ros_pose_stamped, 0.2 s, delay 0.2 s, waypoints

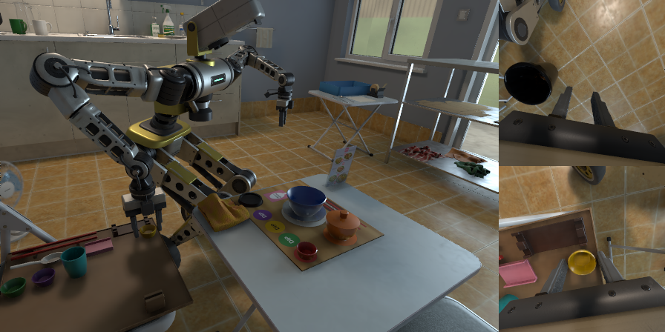R 86 -422 458, 0 1 -100, 62 78 0, 56. L 265 399 597, 0 0 -100, 0 100 0, 36. Base. Camera 605 -1009 1012, -31 86 -41, 93 35 4
right_pose: {position: {x: 0.0857, y: -0.4221, z: 0.4581}, orientation: {x: -0.330, y: -0.944, z: -0.003, w: 0.002}}
right_gripper: {position: 0.0559}
left_pose: {position: {x: 0.2650, y: 0.3994, z: 0.5974}, orientation: {x: 0.001, y: 1.000, z: 0.000, w: 0.001}}
left_gripper: {position: 0.0360}
base: {forward: 0.0000, left: 0.0000, turn_left: 0.000}

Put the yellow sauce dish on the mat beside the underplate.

right_pose: {position: {x: 0.0857, y: -0.4221, z: 0.4621}, orientation: {x: -0.330, y: -0.944, z: -0.003, w: 0.001}}
right_gripper: {position: 0.0365}
left_pose: {position: {x: 0.2649, y: 0.3995, z: 0.5984}, orientation: {x: 0.003, y: 1.000, z: 0.000, w: 0.000}}
base: {forward: -0.0001, left: 0.0000, turn_left: 0.000}
